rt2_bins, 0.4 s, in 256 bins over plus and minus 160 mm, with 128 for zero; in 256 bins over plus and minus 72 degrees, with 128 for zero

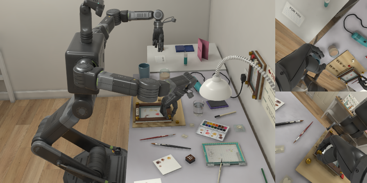R 453 -152 53, 0 0 -100, -98 -21 0, 13, tips 14 32 124, 24 59 125, 6 60 125, -10 40 61, -21 40 56. L 421 401 201, -9 -88 -47, -5 -46 88, 23, tips 15 -27 124, 24 -66 125, 6 -66 125, -10 -40 66, -21 -39 59. Base. Camera 381 -1607 1117, -5 85 -53, 100 3 -5

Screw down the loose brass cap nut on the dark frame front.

0 128 127 128 127 128 45 255 128 132 127 128 126 127 128 127 128 128 128 127 128 128 126 128 128 128 128 128 128 193 128 128 128 128 128 128 128 128 128 128 128 128 128 128 128 128 128 128
